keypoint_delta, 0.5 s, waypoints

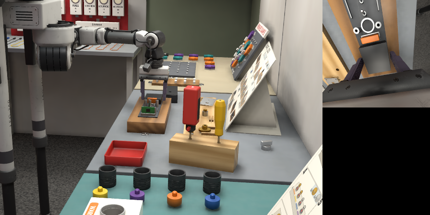R -18 482 1779, 0 100 1, -100 0 9, 73. Base. Camera 1405, 1 28 96, 100 -2 0

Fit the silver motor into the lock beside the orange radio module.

R514473494495499502507501498 B500500500
